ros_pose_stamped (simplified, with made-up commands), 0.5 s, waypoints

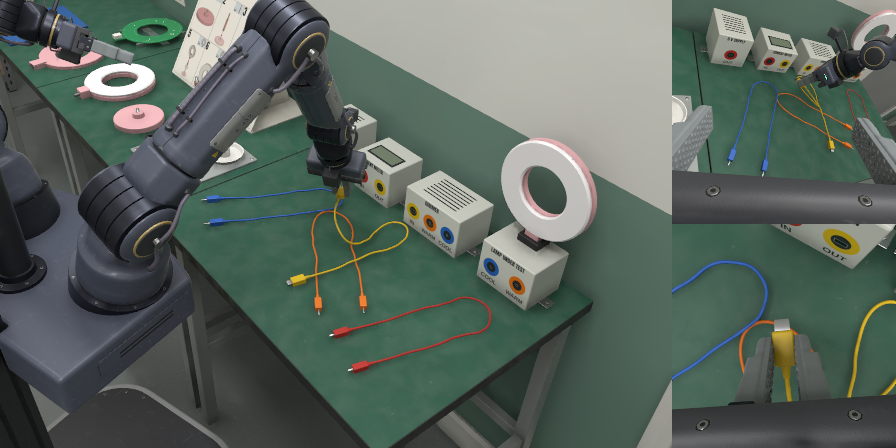R 554 -240 91, 38 11 -92, 29 -96 0, 16. L 372 143 344, 58 -70 -42, -57 -72 40, 110. Base. Camera -419 -875 934, 65 43 -63, 57 -82 2
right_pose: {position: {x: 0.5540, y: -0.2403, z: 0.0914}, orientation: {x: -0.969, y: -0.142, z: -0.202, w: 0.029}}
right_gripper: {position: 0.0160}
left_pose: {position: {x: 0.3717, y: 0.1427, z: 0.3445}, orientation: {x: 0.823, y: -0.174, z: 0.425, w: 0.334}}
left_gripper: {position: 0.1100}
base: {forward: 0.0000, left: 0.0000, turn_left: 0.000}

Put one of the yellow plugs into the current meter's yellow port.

right_pose: {position: {x: 0.5971, y: -0.2488, z: 0.0770}, orientation: {x: -0.971, y: 0.115, z: -0.206, w: -0.025}}
right_gripper: {position: 0.0000}
left_pose: {position: {x: 0.3710, y: 0.1430, z: 0.3448}, orientation: {x: 0.823, y: -0.174, z: 0.425, w: 0.335}}
base: {forward: -0.0002, left: 0.0002, turn_left: 0.000}
